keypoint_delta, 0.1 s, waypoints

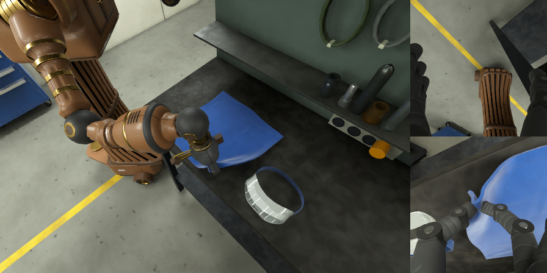R -24 629 320, 14 99 6, -44 1 90, 2, tips 0 -11 145, 23 96 135, 0 8 147, -23 93 137. L 130 583 1102, 0 100 0, -2 0 -100, 126, tips 0 76 145, 23 -74 147, 0 -74 147, -23 -74 147. Camera 696, -6 83 56, 100 7 0

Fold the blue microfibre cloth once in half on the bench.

R481465532493500504497500495t500512495i500493505m500483492r500493504 L501501501499499500499499500
